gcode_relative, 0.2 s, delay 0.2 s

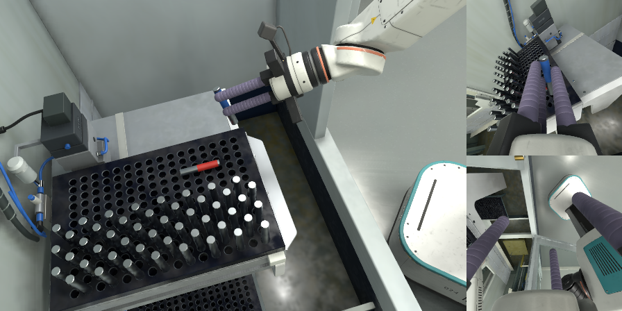R 430 64 291, 0 0 -100, 0 -100 0, 116. L 696 516 148, 77 54 -34, 46 -84 -28, 22. Camera 413 882 660, 34 -44 -83, -86 -50 -9

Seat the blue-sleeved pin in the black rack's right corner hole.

T1 G91 G1 X0.2 Y0.3 Z-0.1
T2 G91 G1 X-0.6 Y0.7 Z-21.4 A-2.5 B-3.3 C-0.1 S0.4
